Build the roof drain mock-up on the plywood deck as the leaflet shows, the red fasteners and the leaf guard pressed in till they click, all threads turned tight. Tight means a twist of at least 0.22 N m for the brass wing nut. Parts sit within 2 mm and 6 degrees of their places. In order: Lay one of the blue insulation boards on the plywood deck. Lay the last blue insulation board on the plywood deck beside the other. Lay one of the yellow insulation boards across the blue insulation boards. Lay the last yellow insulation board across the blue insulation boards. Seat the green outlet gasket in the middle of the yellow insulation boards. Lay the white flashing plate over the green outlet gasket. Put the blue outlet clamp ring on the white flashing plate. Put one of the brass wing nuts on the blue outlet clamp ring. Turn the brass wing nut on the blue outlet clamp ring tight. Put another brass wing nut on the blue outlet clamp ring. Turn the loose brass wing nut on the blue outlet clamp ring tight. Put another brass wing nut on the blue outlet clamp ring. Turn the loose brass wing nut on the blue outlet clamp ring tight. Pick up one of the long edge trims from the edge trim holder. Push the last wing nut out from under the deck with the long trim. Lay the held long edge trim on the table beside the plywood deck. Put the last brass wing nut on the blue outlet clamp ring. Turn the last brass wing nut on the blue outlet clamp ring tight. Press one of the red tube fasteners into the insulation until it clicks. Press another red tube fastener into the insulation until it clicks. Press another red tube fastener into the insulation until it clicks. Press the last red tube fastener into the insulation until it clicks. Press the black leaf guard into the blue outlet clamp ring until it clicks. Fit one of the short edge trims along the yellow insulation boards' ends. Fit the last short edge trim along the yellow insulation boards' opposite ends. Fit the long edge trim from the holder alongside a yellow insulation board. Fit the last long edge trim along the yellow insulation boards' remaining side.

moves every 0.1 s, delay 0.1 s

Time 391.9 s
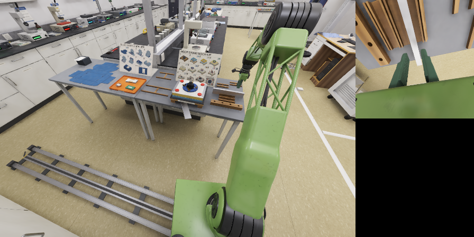C549 R631651471500600500530500595029e597525380 E505549

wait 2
R490504503
R479508506
R469513510
R466516510
R475520507
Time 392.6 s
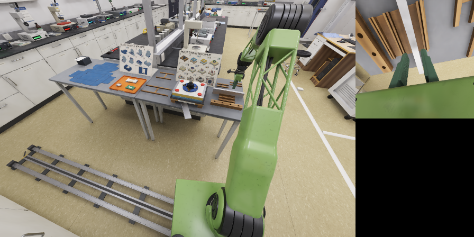C548 R619656475500600500530500595029e591527384 E505549

R488522503
R497520501
R498514500
R499507500
hold
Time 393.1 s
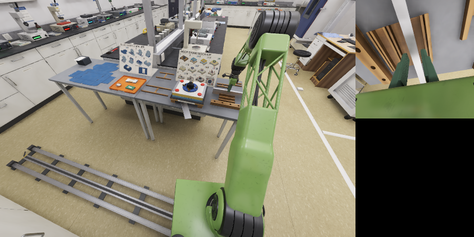C548 R616665475500600500530500595029e590531388 E505549

hold
R500500500500500500479
hold
hold
hold
hold
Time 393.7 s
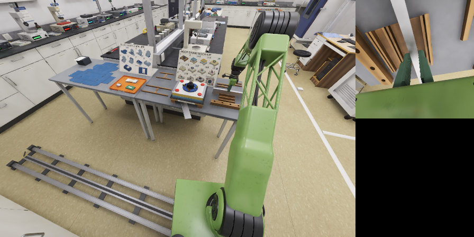C549 R616665475500600500530500595018e590531388 E505549

hold
hold
hold
R500488500
R500476500
R500464500
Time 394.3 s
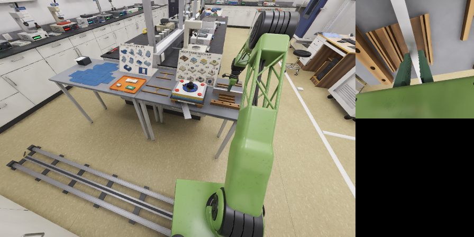C549 R616662475500600500530501595018e589529386 E505549

R500457500
R500447500
R500439500500500499500
R495437497
R487440493
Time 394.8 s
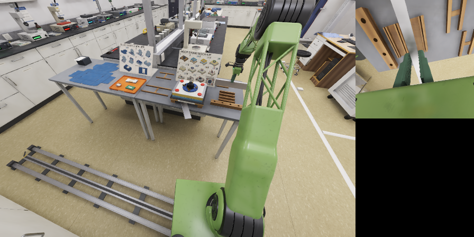C549 R616638475500600500530500595018e587519379 E505549

R472455485
R458473477500500500500
R448487471
R444495469
R443499469500500500500
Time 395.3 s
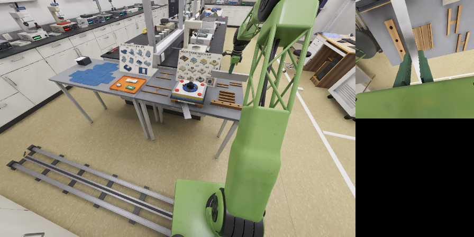C548 R595618464501600501530499595018e571500362 E505549

R443500469
R442499470
R441500474499500500500
R438500481
R436499488
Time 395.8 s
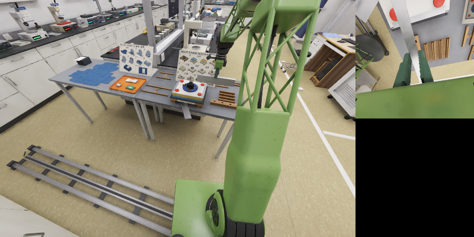C548 R563618449502600501530499595018e554491352 E505549

R436499493500500500500
R436501497
R437508500500500500500
R442517500
R458532500
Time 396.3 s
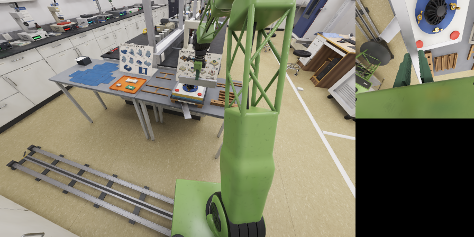C548 R529620447503600501530499595018e537492352 E505549

R476546500500500500500
R490551501
R497546500
R501533500
R501522500
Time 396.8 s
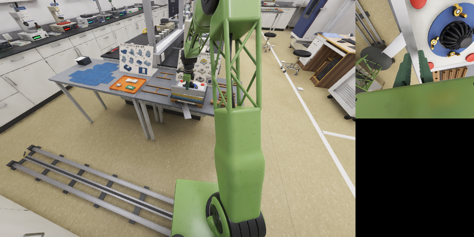C549 R519643447503600500530499595018e532501364 E505549

R500510500
R500503500
hold
hold
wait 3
R500505500
